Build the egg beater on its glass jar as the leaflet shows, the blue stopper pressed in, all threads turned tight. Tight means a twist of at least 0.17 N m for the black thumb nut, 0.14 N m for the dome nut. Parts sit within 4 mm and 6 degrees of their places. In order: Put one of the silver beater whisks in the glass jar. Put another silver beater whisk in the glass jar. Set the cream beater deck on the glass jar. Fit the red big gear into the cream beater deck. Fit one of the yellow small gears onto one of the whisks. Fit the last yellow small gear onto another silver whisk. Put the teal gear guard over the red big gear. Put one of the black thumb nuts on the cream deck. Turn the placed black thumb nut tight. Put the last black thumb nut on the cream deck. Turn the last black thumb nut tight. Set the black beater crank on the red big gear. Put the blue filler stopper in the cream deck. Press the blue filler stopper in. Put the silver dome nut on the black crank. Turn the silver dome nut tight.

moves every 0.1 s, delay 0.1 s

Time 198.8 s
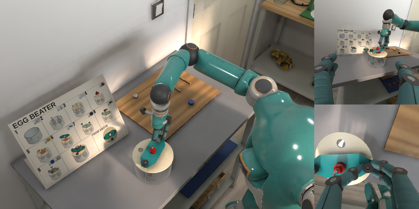C546 R503756450500600500552500586016t500484645i512517647m488517647e533706518 L516742351451508587587500549126t500575645i512426647m488426647e607779301

R499500501500559500500
R499500501500559500500
R499500502500559500500
R500500502500559500500e502494501
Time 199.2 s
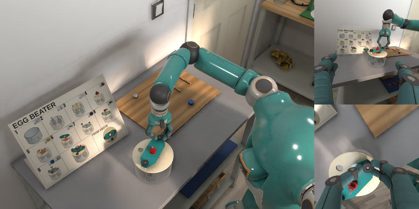C546 R503756450500600500599500516016t500484645i512517647m488517647e534704518 L516742351451508587587500549126t500575645i512426647m488426647e607779301

R500500502500559500500
R501500502500559500500
R501500502500559500500
R501500502500559500500
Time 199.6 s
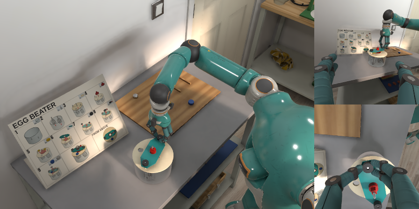C546 R503756451500600500576500435016t500484645i512517647m488517647e534702519 L516742351451508587587500549126t500575645i512426647m488426647e607779301

R502500501500558500500e502494501
R502500501500552500500
R501500501500542499500
R501500501500525499500
